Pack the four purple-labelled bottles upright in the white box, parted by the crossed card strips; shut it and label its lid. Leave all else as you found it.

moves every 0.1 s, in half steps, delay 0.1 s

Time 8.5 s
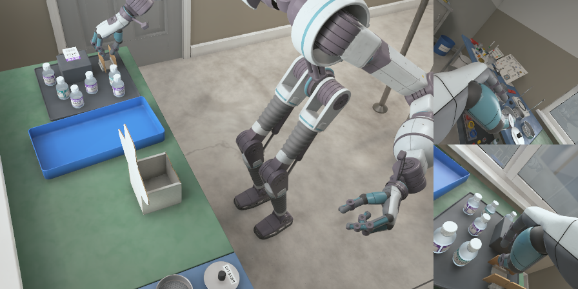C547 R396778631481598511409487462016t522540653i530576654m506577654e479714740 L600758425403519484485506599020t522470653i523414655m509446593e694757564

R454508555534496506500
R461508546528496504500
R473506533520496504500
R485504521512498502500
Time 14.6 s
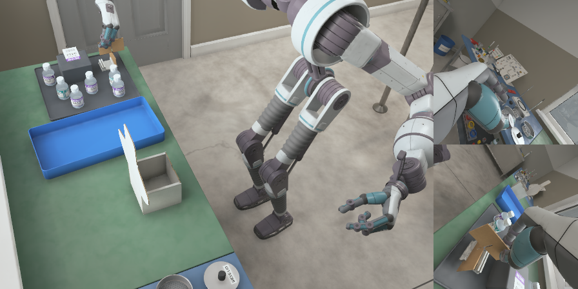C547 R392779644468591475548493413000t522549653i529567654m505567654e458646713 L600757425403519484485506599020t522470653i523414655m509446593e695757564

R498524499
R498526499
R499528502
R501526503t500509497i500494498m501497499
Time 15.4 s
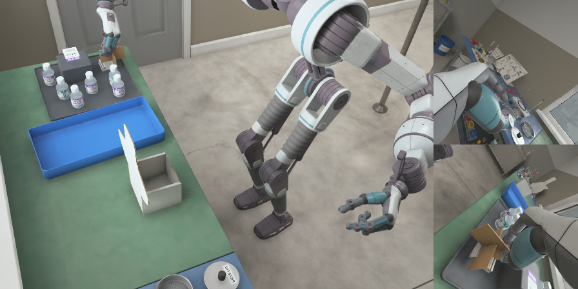C547 R392789644468591475548493412000t522547653i529568654m505567654e455654714 L600757425403519484485506599020t522470653i523414655m509446593e695757564

Rm500502500
Rt500497500i500503500m500503500
Rt500494500i500507500m500507500
Rt500494500
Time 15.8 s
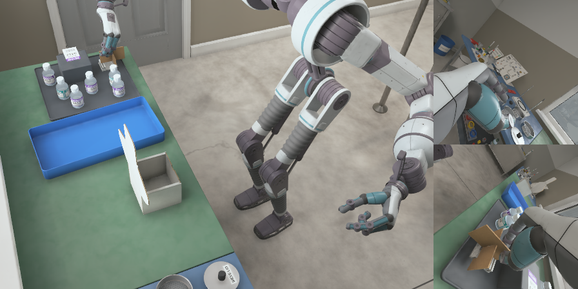C547 R392789644467591475548493412005t521545653i529570654m505570654e455654714 L600757425403519484485506599020t522470653i523414655m509446593e695757564

hold
R500498500m501502500
R500488500
R500470500
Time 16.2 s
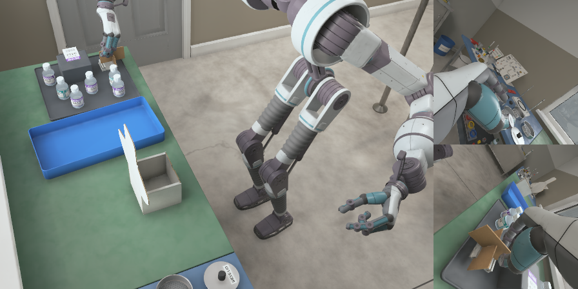C547 R392789644468591475548493412015t521540653i529576654m506576654e455654714 L600757425403519484485506599020t522470653i523414655m509446593e695757564

R502462501501504498500t500499500i500502500m500501500
R503472503499516496500
R503486505496528492500
R502496507495534490500
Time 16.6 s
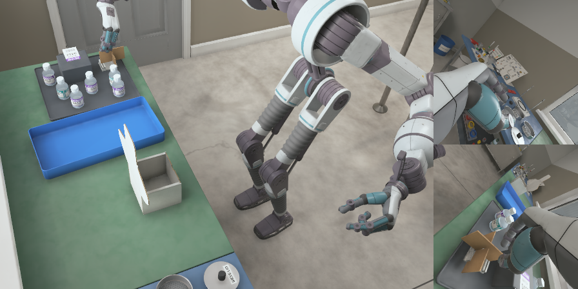C547 R392782645467592477540492409017t521539653i529577654m506577654e458649715 L600758425403519484485506599020t522470653i523414655m509446593e694757564

R504500508495534488500
R505500506497534489500
R503498505497536491500
R503498505497536491500
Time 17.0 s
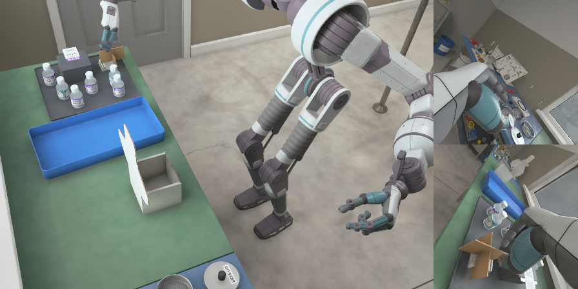C547 R393782646470594483514487402018t521539653i530577654m506577654e462648719 L600757425403519484485506599020t522470653i523414655m509446593e694757564

R504500508495534490500
R502500507495534490500
R502500507497536489500
R505500506497536489500
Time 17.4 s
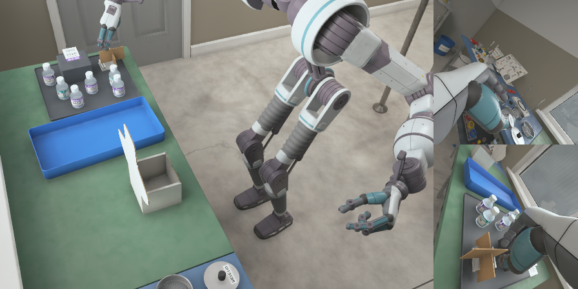C547 R393782648473596487486483402018t521539653i529577654m506577654e467650725 L600757425403519484485506599020t522470653i523414655m509446593e694757564

R503498505497534491500
R505498506497534491500
R503498505497534491500
R502500507497534491500
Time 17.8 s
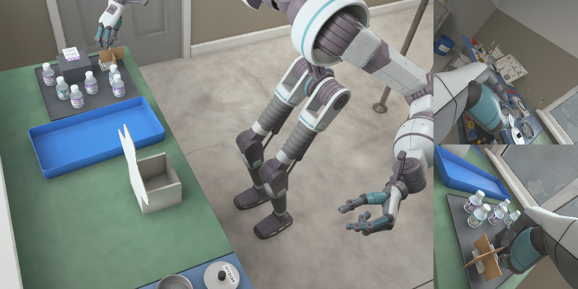C547 R394782650478597492460483410018t521539653i529577654m506577654e472652730 L600758425403519484485506599020t522470653i523414655m509446593e694757564

R502500507497536491500
R503500505497536491500
R503498505497534491500
R502498507497534491500
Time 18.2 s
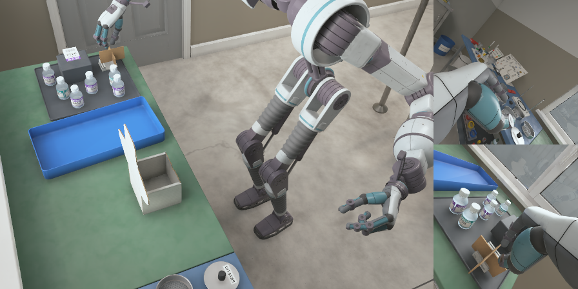C547 R395782651484599494436485425018t521539653i529577654m506577654e479659737 L600757425403519484485506599020t522470653i523414655m509446593e694757564

R502500507497534491500
R500500506497534489500
R500498506497530491500
R501498503499516496500
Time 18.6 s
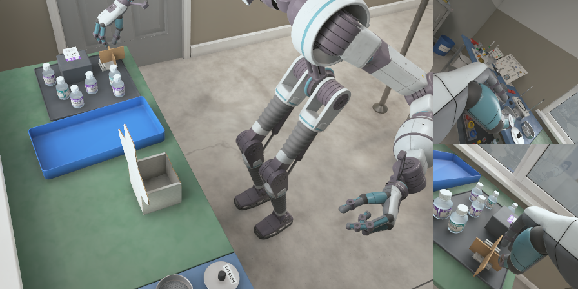C547 R395782653491599495418489444018t521539653i529577654m506577654e484667743 L600757425403519484485506599020t522470653i523414655m509446593e694757564

hold
hold
hold
R496520505500498500500
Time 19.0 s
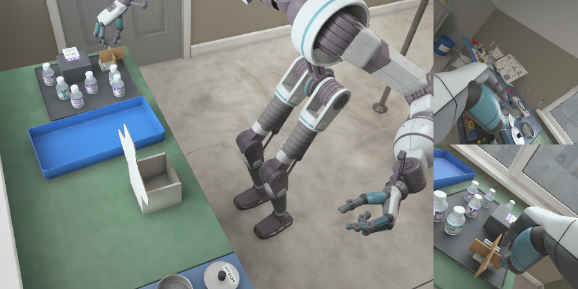C547 R396781653491599495415490448018t521539653i529577654m506577654e484668743 L600757425403519484485506599020t522470653i523414655m509446593e695757564

R493538510
R493542508500498500500
R495536503t500501500i500499500m500499500
R500530500t500504500i500496500m500496500
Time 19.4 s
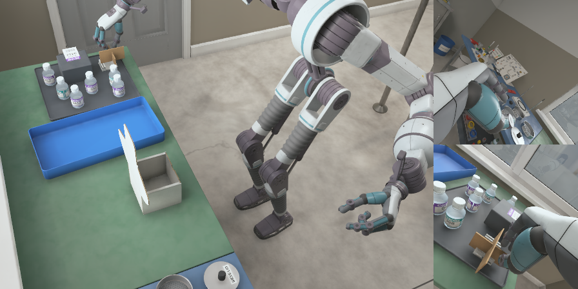C547 R395788655491599495416490447018t521539653i529577654m506577654e483672743 L600757425403519484485506599020t522470653i523414655m509446593e695757564

R500520500i500496500
R500510500t500504500i500495500m500496500
Rt500503500i500495500m500496500
R500500500t500503500i500495500m500496500
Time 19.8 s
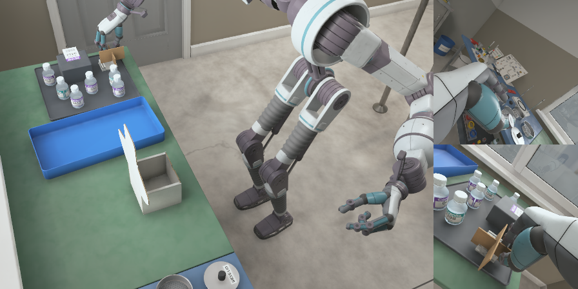C547 R395792655491599495416490447008t522544653i529572655m506572654e482676743 L600757425403519484485506599020t522470653i523414655m509446593e695757564

Rt500503500i500495500m500495500
Rt500503500i500495500m500495500
Rt500503500i500496500m500496500
R500496500t500502499i500498499m500500499 L496500499500502500500
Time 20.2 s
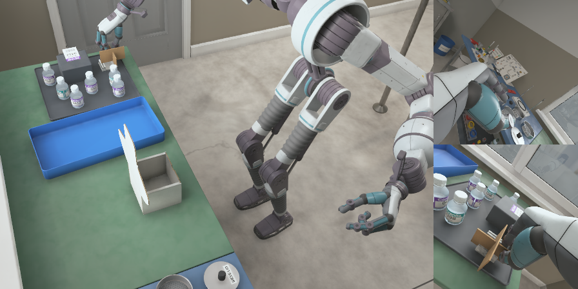C547 R395792655491599495416490447000t522546653i530567655m506566654e482676743 L600757425403519484485506599020t522470653i523414655m509446593e695757564

R500478500t501508497i500495497m500500499 L478496495496514499500
R500454500t501513495i500492496m500498498 L458492493492528500500
R500430500 L450492491489534501500
R503414499i500492497m500496498 L449492490488536498500
